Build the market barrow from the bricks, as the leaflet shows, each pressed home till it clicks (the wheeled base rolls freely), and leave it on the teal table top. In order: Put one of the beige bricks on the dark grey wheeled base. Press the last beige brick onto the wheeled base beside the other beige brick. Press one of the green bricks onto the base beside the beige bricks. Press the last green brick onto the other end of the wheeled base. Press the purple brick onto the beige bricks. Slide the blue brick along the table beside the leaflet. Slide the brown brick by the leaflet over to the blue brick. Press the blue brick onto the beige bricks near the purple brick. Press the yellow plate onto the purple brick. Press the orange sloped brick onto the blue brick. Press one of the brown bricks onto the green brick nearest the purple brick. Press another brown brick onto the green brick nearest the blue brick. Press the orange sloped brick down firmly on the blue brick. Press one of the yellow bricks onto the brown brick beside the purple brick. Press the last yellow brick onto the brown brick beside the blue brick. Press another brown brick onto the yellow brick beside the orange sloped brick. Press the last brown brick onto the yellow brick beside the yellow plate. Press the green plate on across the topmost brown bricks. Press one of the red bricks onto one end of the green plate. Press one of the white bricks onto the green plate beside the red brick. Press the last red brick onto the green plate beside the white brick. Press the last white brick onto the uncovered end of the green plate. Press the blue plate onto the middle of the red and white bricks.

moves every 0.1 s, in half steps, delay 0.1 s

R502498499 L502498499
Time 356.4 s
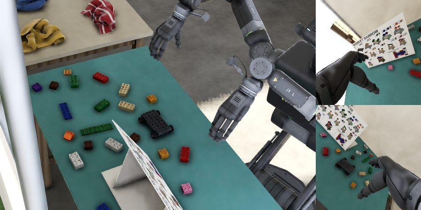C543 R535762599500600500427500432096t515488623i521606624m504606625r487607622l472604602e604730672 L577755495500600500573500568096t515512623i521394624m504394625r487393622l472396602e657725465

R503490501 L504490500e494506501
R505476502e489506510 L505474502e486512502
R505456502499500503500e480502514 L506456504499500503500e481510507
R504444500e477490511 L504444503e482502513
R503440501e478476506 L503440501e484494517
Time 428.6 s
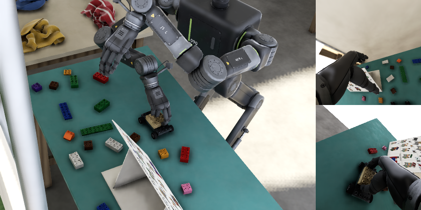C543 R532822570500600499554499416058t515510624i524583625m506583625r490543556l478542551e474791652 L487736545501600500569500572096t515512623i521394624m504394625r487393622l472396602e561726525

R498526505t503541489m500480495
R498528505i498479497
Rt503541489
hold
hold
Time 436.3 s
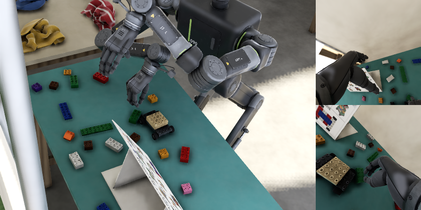C543 R509816582501600500425500434010t515535625i524560625m506560625r490540566l479539560e475792650 L487736545501600500569500572096t515512623i521394624m504394625r487393622l472396602e561726525

R493510490498452501500t500482500i500517500m500517500
R493512490498450501500t500482500i500517500m500517500
R496512491500452500500t500482500i500517500m500518500
R496508491500460500500t500486500i500513500m500514500
R497506493500468500500e485472525
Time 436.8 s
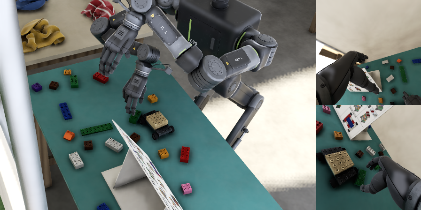C543 R508819579500600501456500410067t515506625i524588626m506588626r490540566l479539560e470785661 L487736545501600500569500572096t515512623i521394624m504394625r487393622l472396602e561726525

R498502496498482501500
R502500499
hold
R503498501500500500500
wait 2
R502514499
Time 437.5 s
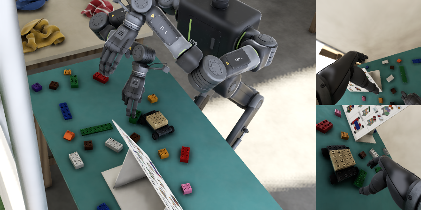C543 R507820579500600500467500406077t515501625i524592626m506593626r490540566l479539560e468782665 L487736545501600500569500572096t515512623i521394624m504394625r487393622l472396602e561726525

R503530496
R504540498
R502540499
R503534501
R503524501i500498500m500498500
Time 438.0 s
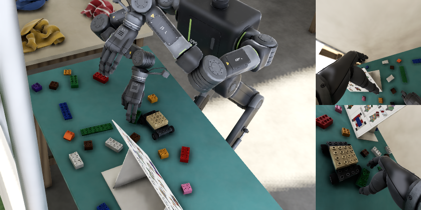C543 R507827578500600500467500406077t515501625i524592626m506593626r490540566l479539560e470785666 L487736545501600500569500572096t515512623i521394624m504394625r487393622l472396602e561726525

R503510501500500500500t500502500i500496500m500495500
Ri500496500
Ri500496500m500495500
Rt500502500i500496500m500495500
Ri500496500m500495500
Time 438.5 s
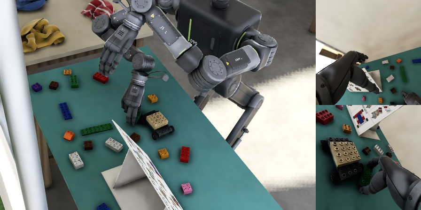C543 R507830578500600500467500406070t515502625i524588626m506588626r490540566l479539560e471786667 L487736545501600500569500572096t515512623i521394624m504394625r487393622l472396602e561726525

Rt500502500i500496500m500495500
Rt500502500i500495500m500495500
Ri500495500m500495500
Rt500499500i500495500m500494500
Ri499500500m500499500
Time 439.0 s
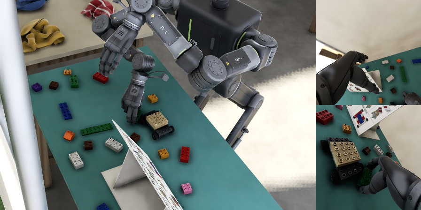C543 R507830578500600500467500406062t515504625i524581626m506581626r490540566l479539560e471786667 L487736545501600500569500572096t515512623i521394624m504394625r487393622l472396602e561726525

Rt500510500i499497500m500497499r500500499l500500499
Rt501521499i499492499m500493498r500500497l501500497
Rt501526498i499488498m500489497
R502494499m500488497r500500497l501500497
R502480499t501525498i499486498m500486497r500500497l500500498
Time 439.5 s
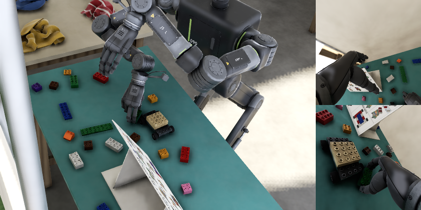C543 R507830578500600500467500406058t515506625i523580625m506579626r490540563l479539558e471786667 L487736545501600500569500572096t515512623i521394624m504394625r487393622l472396602e561726525

R504464498500502500500t501525497r500500497l500500498
R515444499500514500500r500500497l500500498e494496469
R528434498500530500500e503510441
R541442498500546500500t502526497r500501497l500501498e520532413
R547460497500554500500
